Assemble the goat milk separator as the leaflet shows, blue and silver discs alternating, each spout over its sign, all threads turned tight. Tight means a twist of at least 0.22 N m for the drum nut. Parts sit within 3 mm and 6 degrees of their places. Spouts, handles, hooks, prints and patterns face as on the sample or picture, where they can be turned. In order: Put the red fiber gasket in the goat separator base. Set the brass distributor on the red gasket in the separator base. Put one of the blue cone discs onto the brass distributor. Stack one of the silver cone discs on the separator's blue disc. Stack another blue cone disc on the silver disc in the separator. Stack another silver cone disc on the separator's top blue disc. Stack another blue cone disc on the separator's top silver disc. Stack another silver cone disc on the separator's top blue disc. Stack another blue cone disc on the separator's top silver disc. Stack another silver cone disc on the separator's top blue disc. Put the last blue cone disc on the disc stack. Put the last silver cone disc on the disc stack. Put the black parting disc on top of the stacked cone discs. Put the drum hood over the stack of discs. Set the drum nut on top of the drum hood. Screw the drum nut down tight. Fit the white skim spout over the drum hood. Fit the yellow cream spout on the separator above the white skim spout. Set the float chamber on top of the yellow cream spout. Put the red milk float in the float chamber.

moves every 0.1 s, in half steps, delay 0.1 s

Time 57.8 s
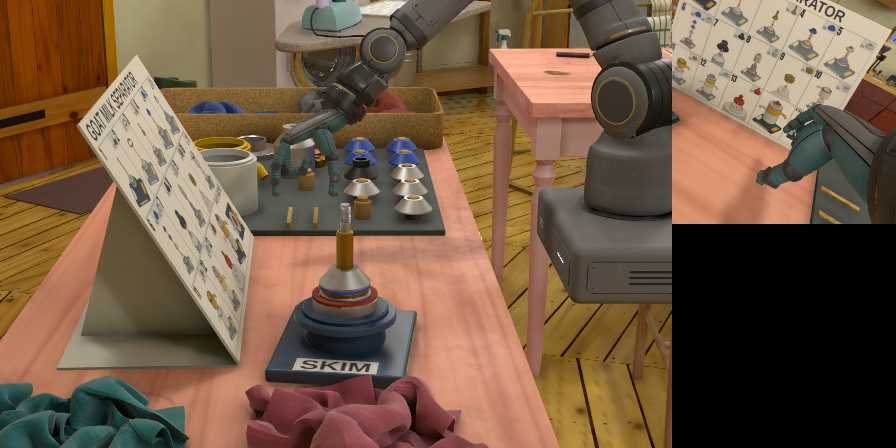C517 R485603621499592460400500502043t513501605i513577605m505537562e576520659

R504502656500524500500
R508502656500524500500
R512502654500524500500
R516504655500524500500
R520504655500524500500
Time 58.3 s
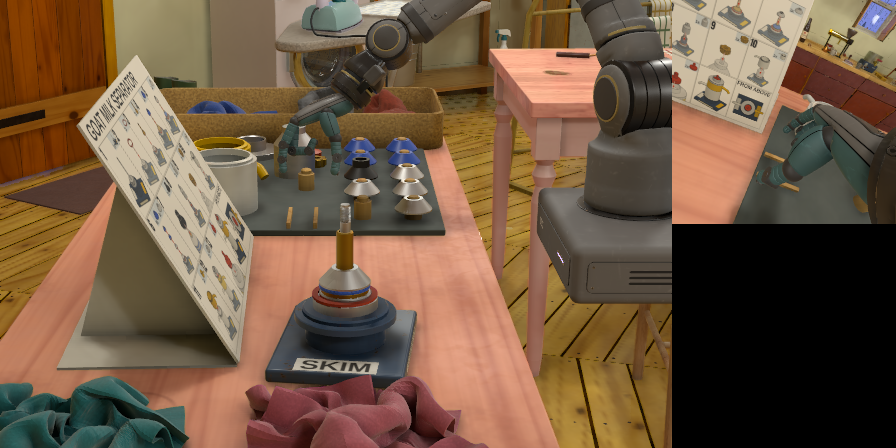C517 R487603651492592461402499518043t513501605i513577605m505537562e584522670

R524504654500524500500
R528502652500524500500
R533502651500524500500
R535502651500524500500
R539502650500522500500
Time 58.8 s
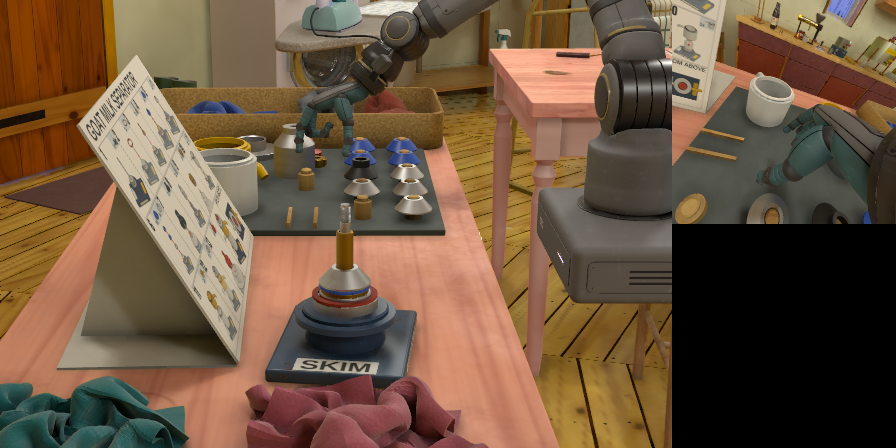C517 R492604681486591462406500534043t513501605i513577605m505537562e592526678

R541504648500522500500
R545504648500522498500
R549506647500524498500
R549512645500522500500
R548520637500522500500
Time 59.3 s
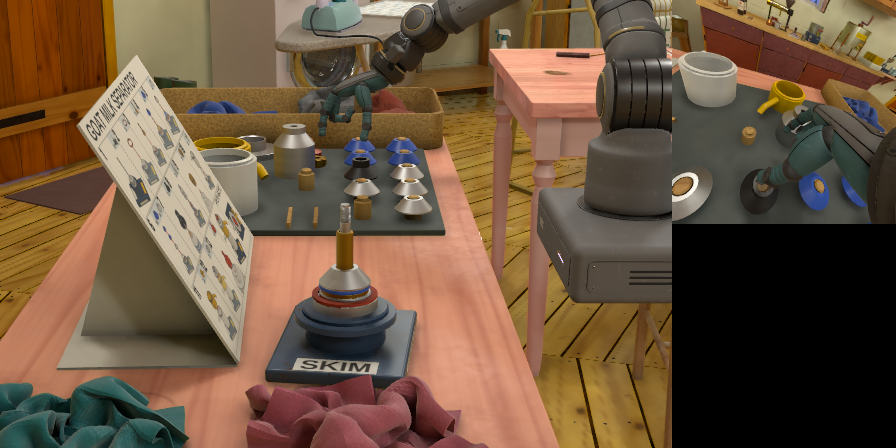C517 R501605710481591464412500548043t513501605i513577605m505537562e598532684

R539532611500518500500
R529540580500514500500
R517534546
hold
hold
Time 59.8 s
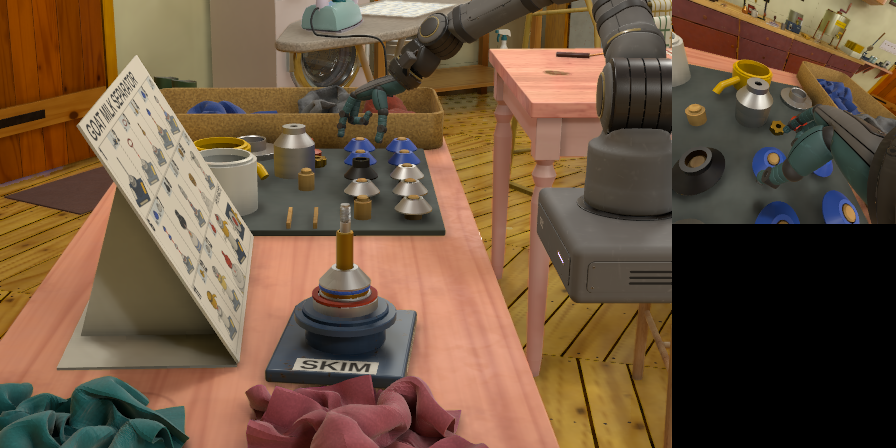C517 R506611726477591466416500555043t513501605i513577605m505537562e599538690

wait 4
R498500498
R498500496
hold
hold
hold
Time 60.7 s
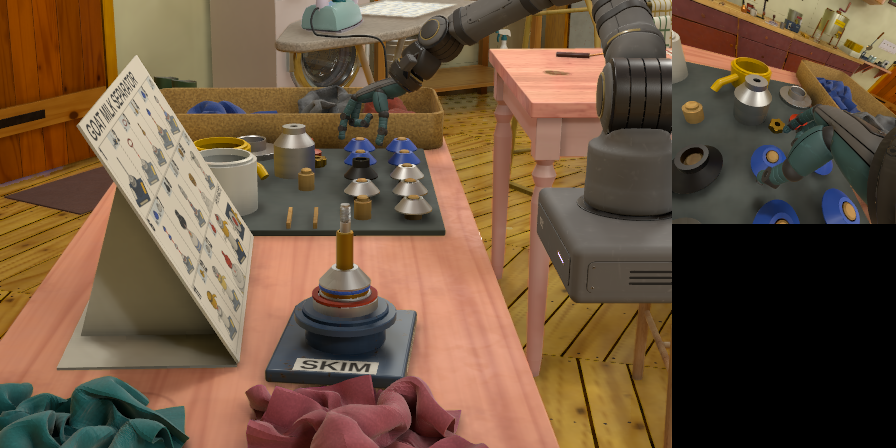C517 R506611726477591466416500555043t513501605i513577605m505537562e599538690

hold
R498512500
R498526500
R498538500500500498500
R498546500
R500546500
